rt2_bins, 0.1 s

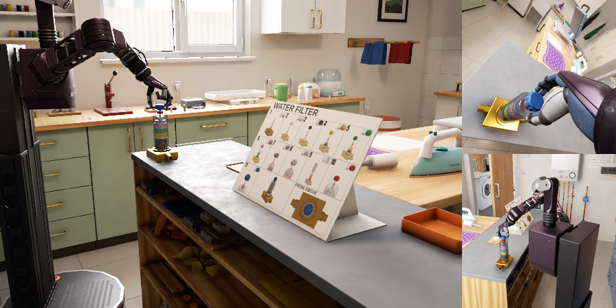R 450 -108 211, -1 0 -100, 100 9 -1, 45, tips 13 11 104, 20 68 105, 5 68 105, -8 34 56, -18 32 50. Base. Camera 447 -1765 419, 16 96 -24, 99 -17 -1

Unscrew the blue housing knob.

0 128 128 128 128 128 87 111 128 128 128 128 128 128 128 128 128 128 128 128 128 128 128 128 128 128
